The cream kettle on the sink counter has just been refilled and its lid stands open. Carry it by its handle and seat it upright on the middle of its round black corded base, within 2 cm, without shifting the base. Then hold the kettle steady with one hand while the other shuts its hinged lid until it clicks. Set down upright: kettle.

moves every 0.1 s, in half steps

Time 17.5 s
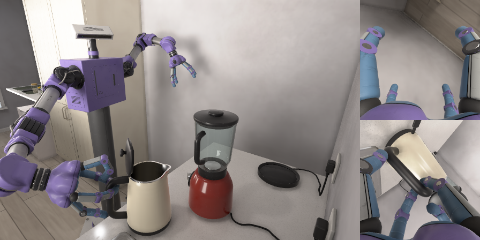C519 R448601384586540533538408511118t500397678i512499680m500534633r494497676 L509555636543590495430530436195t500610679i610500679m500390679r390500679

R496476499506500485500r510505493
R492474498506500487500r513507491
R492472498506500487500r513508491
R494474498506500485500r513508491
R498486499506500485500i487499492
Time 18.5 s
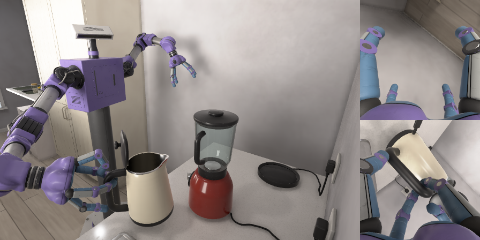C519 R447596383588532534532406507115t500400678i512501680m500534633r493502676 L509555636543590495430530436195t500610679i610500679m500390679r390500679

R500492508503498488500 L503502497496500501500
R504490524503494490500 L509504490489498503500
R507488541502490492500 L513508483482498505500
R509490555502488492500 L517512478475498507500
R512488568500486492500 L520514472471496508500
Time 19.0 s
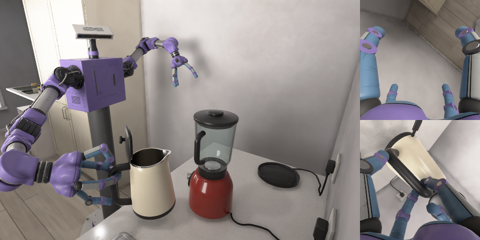C519 R449595393586533540531406511115t500400678i512501680m500534633r493502676 L512557631539590482430517431195t500610679i610500679m500390679r390500679

R514486581500482494500 L525516472471496508500
R518486584502482494500 L523516469471496508500
R522486585502484494500 L524518467468496510500
R525486588502486494500 L526518468468496510500
R530486585501486496500 L524520465468494510500
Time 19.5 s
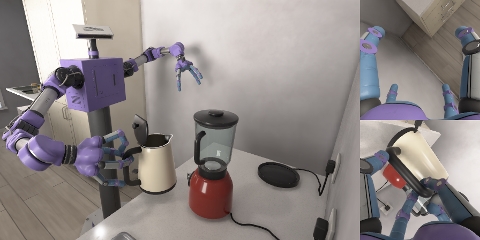C519 R454593416579537550532407518115t500400678i512501679m500534633r493502677 L518561622532585459432490427195t500610679i610500679m500390679r390500679

R534488578501490496500 L524520467468494510500
R539488574504494495500 L525518470471494508500
R544490571504496493500 L523518469473496509500
R552490565 L522520465472496511500
R561492563506500493500 L525522463470494512500
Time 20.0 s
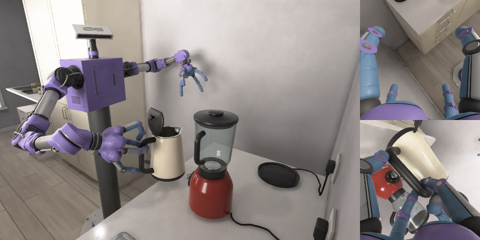C519 R467592435576539552532408521115t500400678i512501679m500534633r492502677 L524566612527574438438464430195t500610679i610500679m500390679r390500679

R567492563506504493500 L527524462470494512500
R571492558506508493500 L527524462470492512500
R575492552506510493500 L528524460470492512500
R578492549505510491500 L525522461470492510500
R579494545505512491500 L528514460468492510500
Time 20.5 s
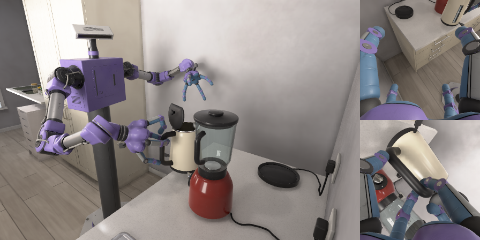C519 R487592449580539547534408519115t500400678i512501679m500534633r492502677 L531572601524558422448439440195t500610679i610500679m500390679r390500679

R579496543506514493500 L530502459469492508500
R580494541506516493500 L535488458469494508500
R582496540504516493500 L535480456467494505500
R583496538505518491500 L533476455467492505500
R584498534505518491500 L533474455467492505500
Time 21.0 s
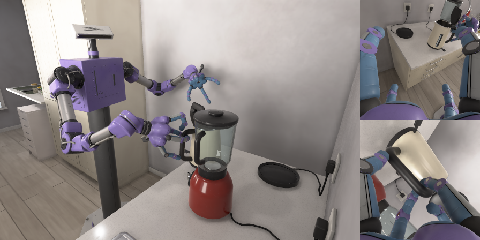C519 R509592459585538535536408513115t500400678i512501679m500534633r492502677 L540567589525535410457420458195t500610679i610500679m500390679r390500679

R584500532504518493500 L536472454467494505500
R584502528504518493500 L536470454465494505500
R581504523502518492500 L534470453465492505500
R576506517503516490500 L535468452467492505500
R569510513503514490500 L535466452467494505500
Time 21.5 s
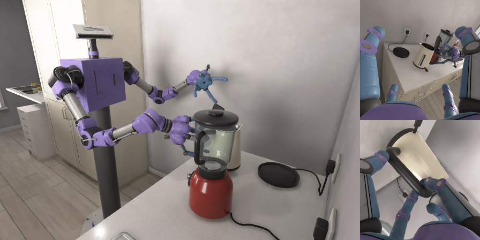C519 R531596465589539523538408507115t500400678i512501679m500534633r492502677 L550558576529508405463409481195t500610679i610500679m500390679r390500679

R562510507503512490500 L535466450467494507500
R553510505502510492500 L535466450467494507500
R545506502502508492500 L535464450467494507500
R537506502500508492500 L533466449468494510500
R527504501501506490500 L533472449468494510500
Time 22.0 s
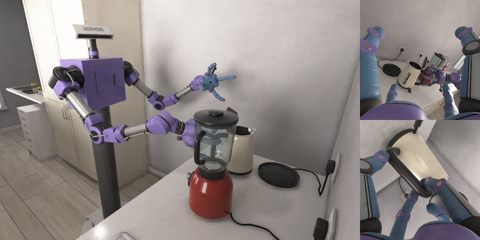C519 R544600466591539517539408504115t500400679i512501680m500534633r492502677 L560548562533483407472404508195t500610679i610500679m500390679r390500679

R513506499 L533480449470494512500
R501506496 L531488450471494513500
R496506499502500492500 L528490454473492513500
R496504499502500494500 L527494458475492514500
R498500499 L523496463480494511500
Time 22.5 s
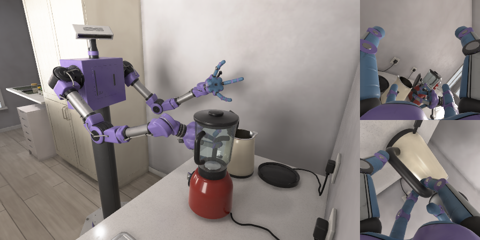C519 R545603466590540516540408504115t500400679i512501680m500534633r493502677 L568545550540465415482406530195t500610679i610500679m500390679r390500679

R498498501500500492500 L517498469485496508500
R498498501 L509498484490498506500
hold
hold
hold
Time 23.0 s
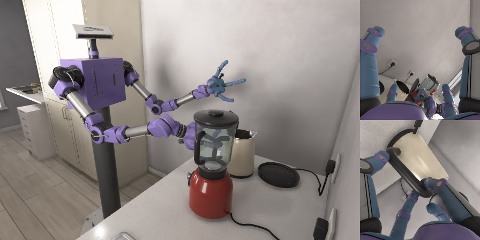C519 R545604466590540516539408505114t500400679i512501680m500534633r493503677 L570545547543462418485408535195t500610679i610500679m500390679r390500679

hold
hold
hold
L499498502
hold
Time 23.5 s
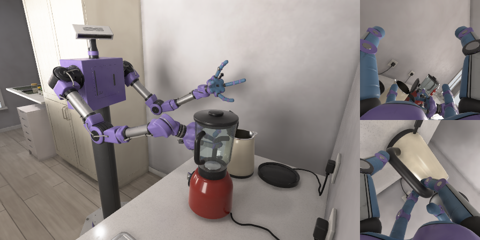C519 R545604466590540516539408505114t500401679i512501680m500534633r493503677 L570545547543462418485407535195t500610679i610500679m500390679r390500679

hold
hold
Rt500492499i506500501r493500501
Rt500493499
Rt500493499i507501501
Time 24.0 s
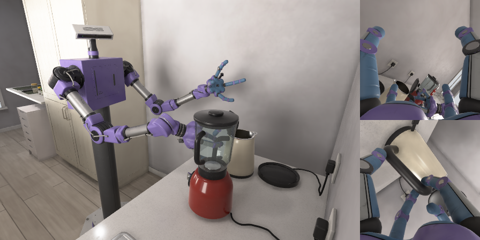C519 R545602466591538516538407505121t500393678i518500681m500534633r487503677 L570545547543462418485408535195t500610679i610500679m500390679r390500679

Rt500494499i507502500r493500501
Rt500496500i507502500r493500500
R500510500498500506500t500503501i505500500r493499500
Rt500508502i502499499r493498501
Rt500508501i500498498
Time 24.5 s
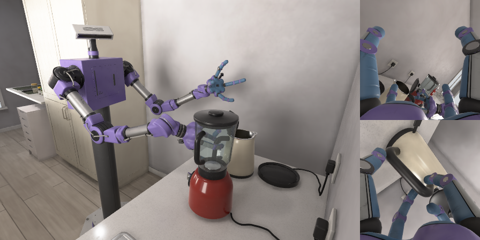C519 R545604466591539516539408505120t500395679i524501680m500534633r478501678 L570545547543462418485408535195t500610679i610500679m500390679r390500679

Rt500505500
Rt500503500r498499501
Rt500501500
Rt500498500
Rt500495500
Rt500497500
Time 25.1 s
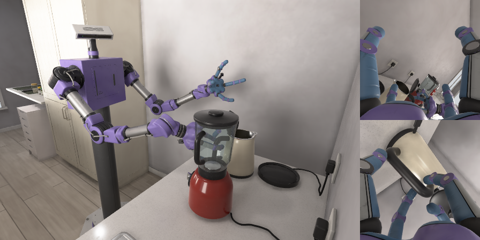C519 R545604466591539516539408505121t500394678i524500679m500534633r475500679 L570545547543462418485408535195t500610679i610500679m500390679r390500679

R500502500t500502500
Rt500505500
R502502501
hold
Rt500499501
R500500500t500497501
R496500501501500498500t500497501
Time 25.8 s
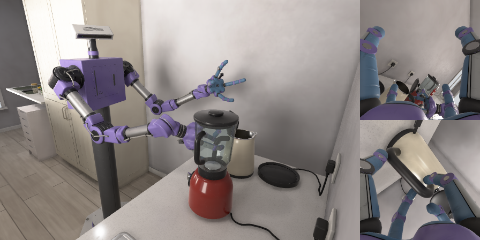C519 R545604466591539516539408505119t500396679i524500679m500534633r475500679 L570545547543462418485408535195t500610679i610500679m500390679r390500679

R490500499500500494500t500499500
R486502498501498490500t500503500
R486502498501498488500
R488500499501498488500t500503500 L500500500
R490500499501498488500
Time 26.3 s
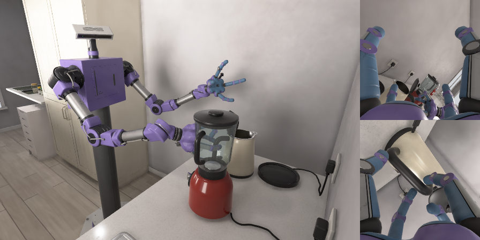C519 R542604466594531517531405505116t500399679i524500679m500534633r475500679 L570545547542462418485408535195t500610679i610500679m500390679r390500679

R492500500501498488500
R494502500501498490500
R496502501500500492500
R498500499
R500500500501500498500
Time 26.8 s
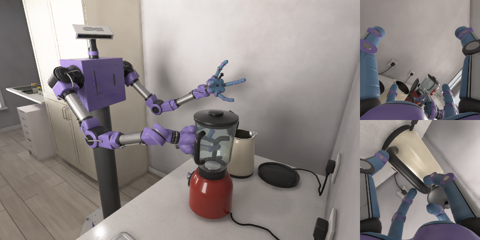C519 R541604466595524518524403505115t500399679i524500679m500534633r475500679 L570545547543462418485408535195t500610679i610500679m500390679r390500679

R500500500
hold
Ri492500499r507500500
Ri489500496r511500496
Ri489500495r512500495
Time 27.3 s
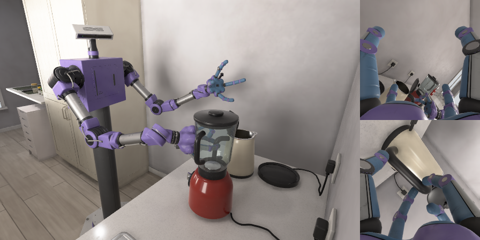C519 R541604466595524518524403504116t500399679i520500678m500534633r481500678 L570545547543462418485408535195t500610679i610500679m500390679r390500679

Ri486499492r514500493
Rr514499492
hold
hold
Rt500498499
Rt500494498
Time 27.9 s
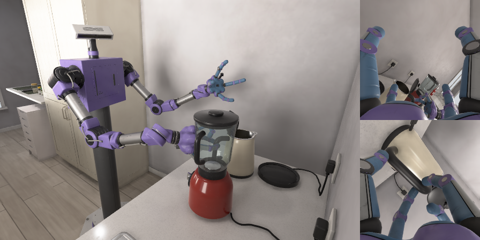C519 R541604466595524518524403504117t500398679i519500678m500534633r482500678 L570545547543462418485408535195t500610679i610500679m500390679r390500679

Rt500498499
hold
hold
Rt500517502
Rt500517502
Rt500517501
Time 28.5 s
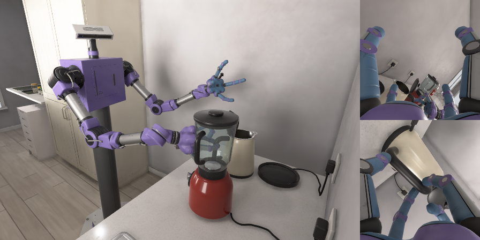C519 R541604466595525518524403504110t500404679i519501678m500534633r482501678 L570545547543462418485408535195t500610679i610500679m500390679r390500679

Rt500522500
Rt500526500i487497493r513497492
Rt500529499
hold
Rt500484500i489500494r510500494
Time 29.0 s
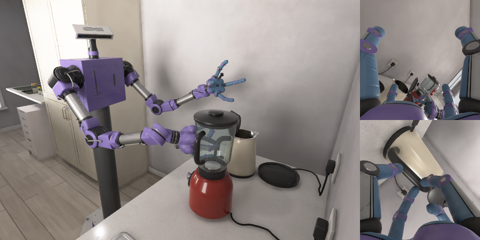C519 R540604466595525518524403505079t500436678i516499676m500534633r486498675 L570545547543462418485408535195t500610679i610500679m500390679r390500679

Rt500480501i492501496r508501496 L500500500
Rt500480500r507501496
Rt500496500
R502500501t500502500i493501496
Rt500492500i507500500r493500500
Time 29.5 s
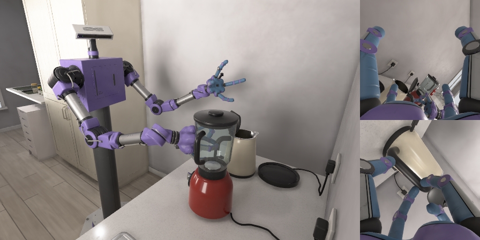C519 R540604466595524518524403504099t500415679i516499676m500534633r485499675 L570545547543462418485408535195t500610679i610500679m500390679r390500679

Rt500491500
hold
Rt500493500i507500500r493500500
Rt500493500i507501502r491501502
Ri505501502r494501503 L500500500
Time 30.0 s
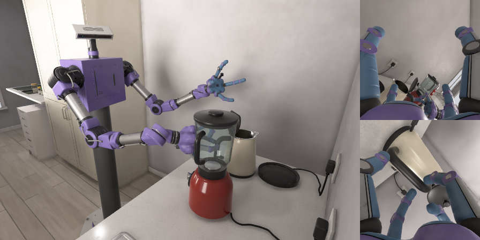C519 R541604466595524518524403504114t500400679i527499677m500534633r474499676 L570545547543462418485408535195t500610679i610500679m500390679r390500679

Ri502501502
Rr500501502
Ri500500501
hold
hold
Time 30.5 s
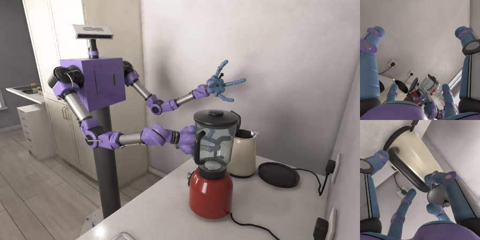C519 R541604466595524518524403504115t500399679i528500679m500534633r472500678 L570545547543462418485408535195t500610679i610500679m500390679r390500679

R506498502498500506500
R512498501497498510500
R518496503499498512500
R518498503498500514500
R518496503498500514500
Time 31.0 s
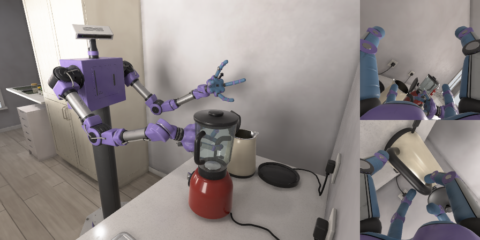C519 R544604466593533518533406506115t500399679i528500679m500534633r473500678 L570545547543462418485408535195t500610679i610500679m500390679r390500679

R516496502496500513500
R515496500497500512500
R512498501497500512500
R508498502t500498500
Rt500495500
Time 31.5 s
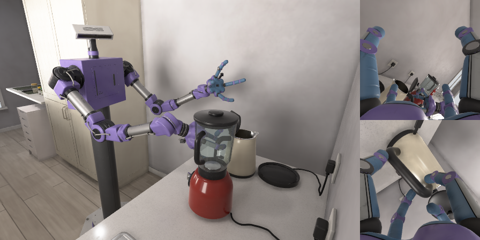C519 R547603466589541517541409508117t500397679i528500679m500534633r473500678 L570545547543462418485408535195t500610679i610500679m500390679r390500679

Rt500493499
Rt500498500
Rt500504500i493500500r507500500
Rt500506501
Ri493500500r507500500
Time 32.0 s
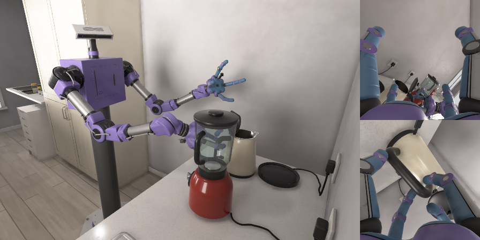C519 R547603466589541517540409508117t500397679i522500679m500534633r478500679 L570545547543462418485408535195t500610679i610500679m500390679r390500679

Ri493500500r507500500
Rt500499500i493500500r507500500
Rt500497499i493500499r507500499
Rt500495499i491500497r509500498
Rt500501500i490500496r510500496
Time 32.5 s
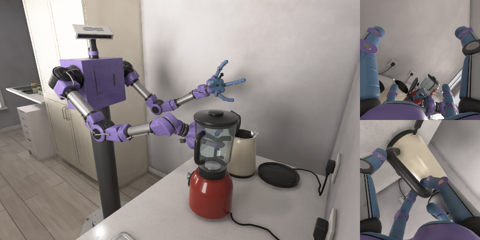C519 R547603467589541517540409508121t500394678i513500678m500534633r488500678 L570545547543462418485408535195t500610679i610500679m500390679r390500679

Rt500504501i490500496r510500496
Ri490500496r511500494
R501498498i489500495r512499493
Rt500501500i487500493r514499491
Rt500498500i486501492
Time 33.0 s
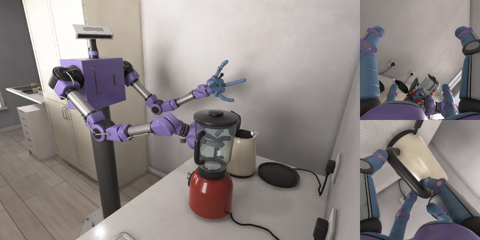C519 R547604466589542517541409508118t500397678i510499678m500534633r492500677 L570545547543462418485407535195t500610679i610500679m500390679r390500679

Rt500501500i487501493r512500493
Rt500524503i486501491r513500491
Rr513501491
Rt500521503
Rt500517503i486498491r513498491
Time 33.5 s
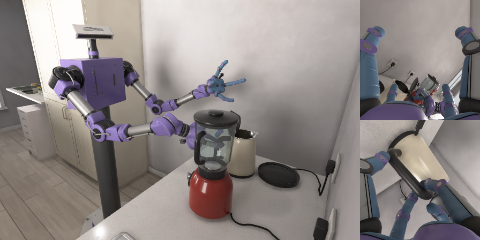C519 R547604466589543517542410509113t500402679i509502677m500534633r493502676 L570545547543462418485407535195t500610679i610500679m500390679r390500679

R499490502r513495491
Rr513494491
hold
hold
hold
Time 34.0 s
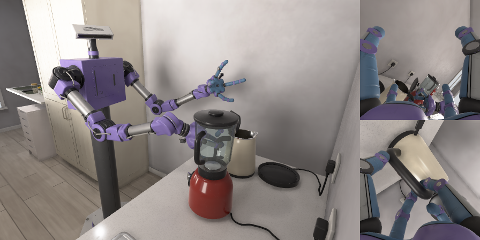C519 R547604466589543517542410509114t500401679i509500677m500534633r493500676 L570545547543462418485407535195t500610679i610500679m500390679r390500679

R496488499502500492500
R492482498503500490500
R490476499502502486500
R492470500503502482500
R498468499504504478500r513502491
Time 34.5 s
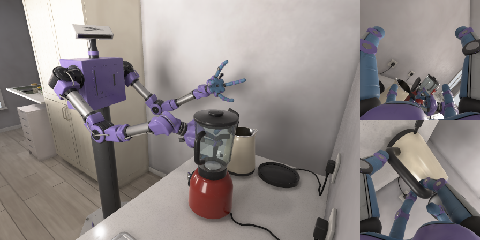C519 R546600466591538516538408508116t500399678i509499678m500534633r492499676 L570545547543462418485407535195t500610679i610500679m500390679r390500679

R505468495504506478500r513503491
R522476496503506482500r513504491
R538484492502508486500
R544492490502508486500r513504491
R543496489501508488500r513503491
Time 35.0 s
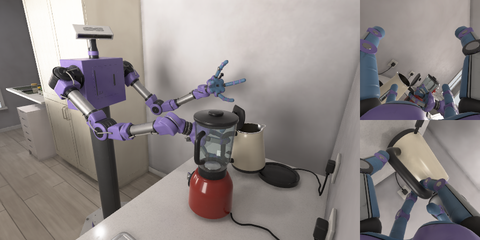C519 R553597464594532512532405505115t500400678i509500678m500534633r492501676 L570545547543462418485407535195t500610679i610500679m500390679r390500679

R542494491501510488500
R543494494503510488500
R546494499501512488500
R546494500501514490500
R542494506501514490500
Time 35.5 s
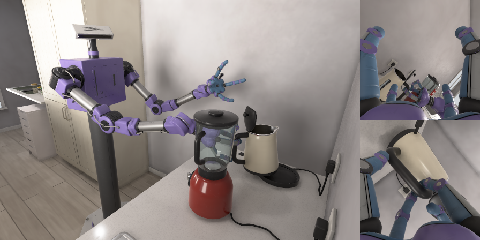C519 R567598462595530502530405501115t500400678i509500678m500534633r492501676 L570545547543462418485407535195t500610679i610500679m500390679r390500679

R540494505501512490500
R536494504501512490500
R531494507500512492500
R527492506498510491500
R526492505498508491500
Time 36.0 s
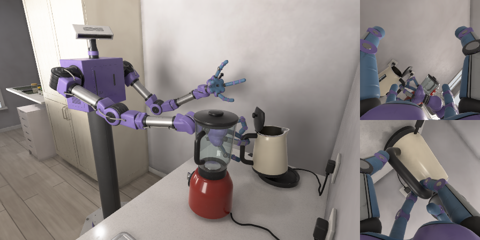C519 R576599462595530493530405499115t500400678i509501678m500534633r492501676 L570545547543462418485407535195t500610679i610500679m500390679r390500679

R522492504501508490500
R517494507501506490500
R507494504498504491500
hold
R498490501
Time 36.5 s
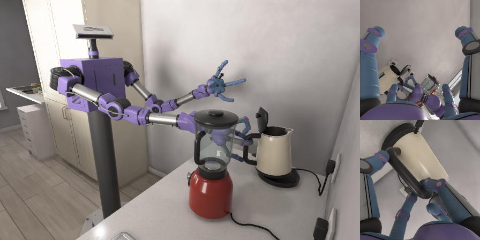C519 R579599463595530489530405498115t500400678i509501678m500534633r492501676 L570545547543462418485407535195t500610679i610500679m500390679r390500679

hold
R498490501499500487500
R497492503500500485500
R497492503500500485500
R497492503499500487500
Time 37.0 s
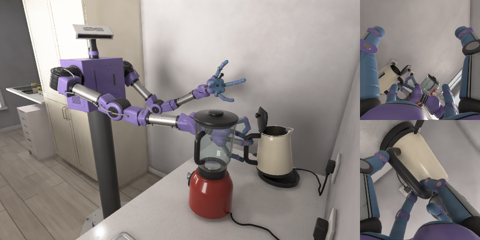C519 R579599463596528489528404497115t500400678i509501678m500534633r492501676 L570545547543462418485407535195t500610679i610500679m500390679r390500679

hold
R497490503499500489500
hold
R497490503499500487500
hold
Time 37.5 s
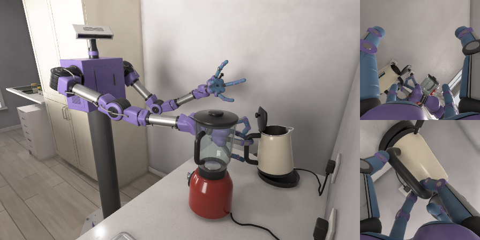C519 R580599463596526489526404497115t500400678i509501678m500534633r492501676 L570545547543462418485407535195t500610679i610500679m500390679r390500679

R495492503
hold
hold
R498490506498500491500
R500490506498502491500
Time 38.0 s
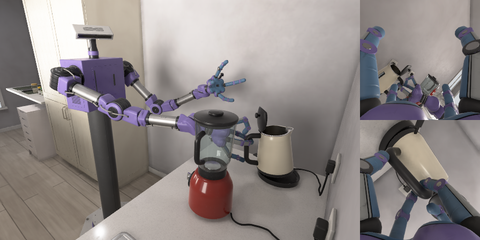C519 R580599463596527489527404498115t500400678i509501678m500534633r492501676 L570545547543462418485407535195t500610679i610500679m500390679r390500679

R502490507498504491500
R502490507500504492500
R502490509500504494500
R502490509498504493500
R502490507498504491500
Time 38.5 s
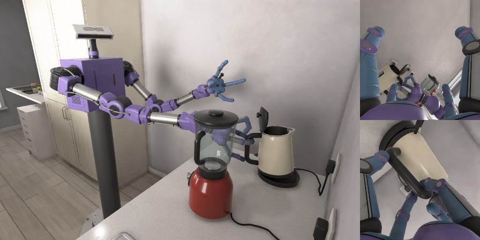C519 R581599464595528485528404497115t500400678i509501678m500534633r492501676 L570545547543462418485407535195t500610679i610500679m500390679r390500679

R501490504498504491500
hold
R499492504
hold
hold
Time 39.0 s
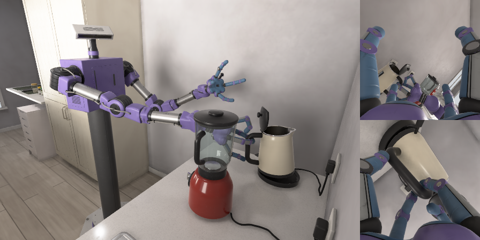C519 R581598464594528484528404497115t500400678i509501678m500534633r492501676 L570545547543462418485407535195t500610679i610500679m500390679r390500679

hold
hold
R496492505
hold
R496490505
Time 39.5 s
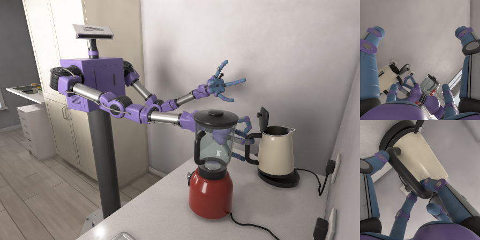C519 R581599464594529484529404497115t500400678i509500678m500534633r492501676 L570545547543462418485407535195t500610679i610500679m500390679r390500679

hold
hold
hold
R498494501
R496494499
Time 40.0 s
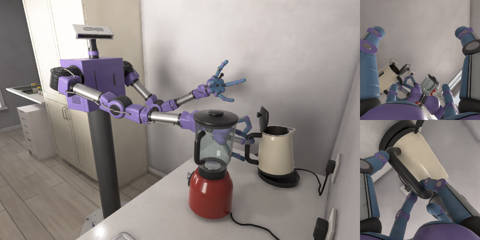C519 R581599464594529484529404497115t500400678i509501678m500534633r492501676 L570545547543462418485407535195t500610679i610500679m500390679r390500679

R497494497
R497494497499500489500
R498494499
R498496501
R497496503
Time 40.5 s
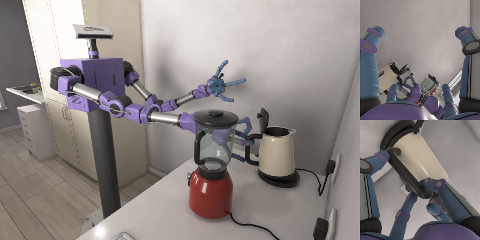C519 R581599463595528484528404497115t500400678i509501678m500534633r492501676 L570545547543462418485407535195t500610679i610500679m500390679r390500679

R497496503
hold
R499494504
hold
hold
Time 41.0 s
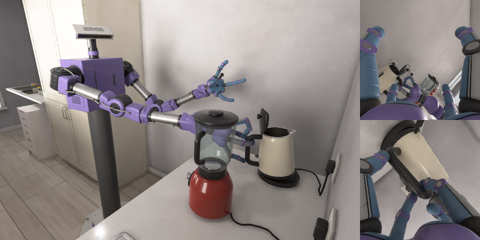C519 R581600463595528484528404497114t500400678i509501678m500534633r492501676 L570545547543462418485407535195t500610679i610500679m500390679r390500679

hold
hold
hold
hold
R497490503
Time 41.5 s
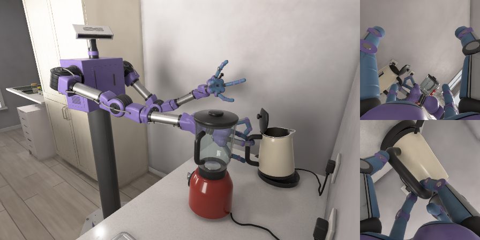C519 R581600463595528484528404497115t500400678i509501678m500534633r492501676 L570545547543462418485407535195t500610679i610500679m500390679r390500679

hold
hold
hold
R497492503
R497494503
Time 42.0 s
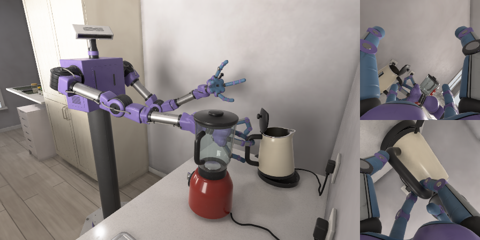C519 R581600463595528484528404497115t500400678i509501678m500534633r492501676 L570545547543462418485407535195t500610679i610500679m500390679r390500679

R497496503
R497498503
hold
hold
hold
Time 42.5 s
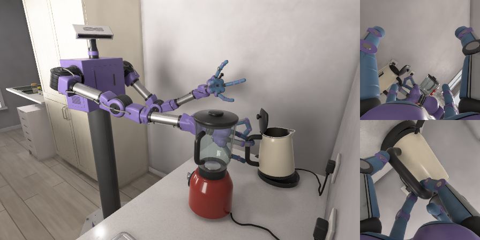C519 R581601463595528484528404497114t500401679i509501677m500534633r492502676 L570545547543462418485407535195t500610679i610500679m500390679r390500679

Rt500506501i494498497r504497499
Rt500508501i491497495r507496498
Rt500510501i488497493r506495499
Rt500515503i486499492r510498496
Rt500520504i486501492r514501492
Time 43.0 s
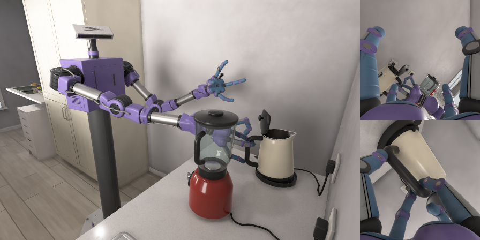C519 R581600463595527484527404497117t500397677i510498679m500534633r490498680 L570545547543462418485407535195t500610679i610500679m500390679r390500679

Rt500523505i486503492r512503493
hold
hold
hold
Rt500519502i493498496r503498497
